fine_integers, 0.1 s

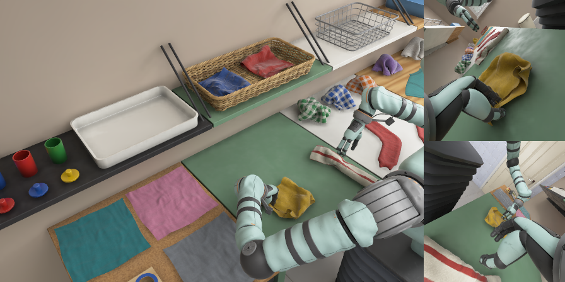R 392 -141 133, 0 0 -100, 1 100 0, 40, tips 12 13 104, 18 66 105, 3 66 105. L 446 171 14, 2 -8 -100, -21 97 -8, 10, tips 12 -24 105, 18 -46 106, 3 -48 106. Base. Camera -146 796 1028, 64 -42 -65, -58 -81 -4
39162,-14052,13274,103,31374,19,3983,1244,1344,10435,1814,6581,10486,325,6592,10526,44611,17123,1416,-3334,31097,-1269,1008,1231,-2440,10503,1828,-4576,10629,338,-4840,10573,0,0,0

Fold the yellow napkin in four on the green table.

39196,-14048,13263,103,31378,23,3991,1255,1370,10436,1811,6538,10483,329,6549,10522,44682,16934,1263,-3337,31095,-1303,0,1231,-3140,10503,1829,-3876,10429,338,-4240,10573,6,-1,-2
